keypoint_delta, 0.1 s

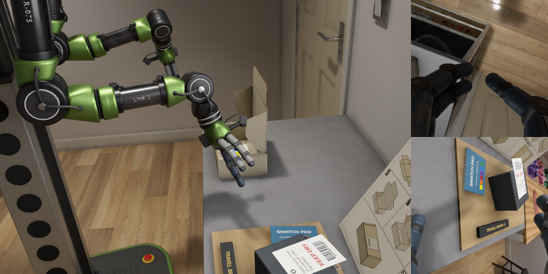R 43 520 774, 45 58 -68, 6 -78 -62, 126, tips 0 -73 146, 12 72 146, -12 72 146. L -155 492 1328, 16 98 -14, -23 17 96, 14, tips 0 16 146, 12 -15 147, -12 -16 147. Base. Camera 1423, -4 47 88, 100 9 0

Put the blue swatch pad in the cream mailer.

R523495491502501503452519485i500500500m500500500 L500500500501499496499501504t500500500i500500500m500500500 B500500500
